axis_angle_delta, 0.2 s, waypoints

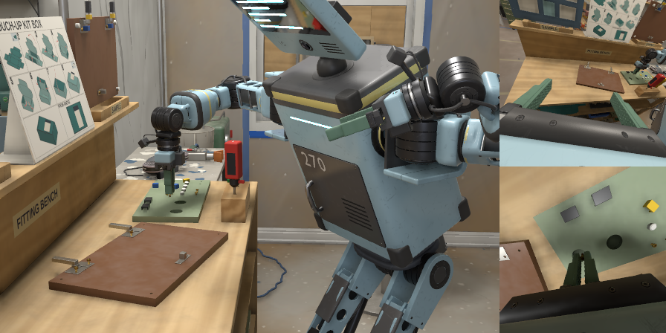R 318 -480 80, -1 0 -100, -66 -75 1, 8. L 330 331 397, 61 -69 -39, -75 -66 -1, 110. Base. Camera 1011 1200 600, -48 -84 -24, -87 50 0

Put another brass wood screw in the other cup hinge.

right position: 4.0 3.8 0.0; rotation: -0.04 -0.11 -0.99 2.0; gripper: 0.0
left position: 0.0 0.0 0.0
base: 0.0 0.0 0.0
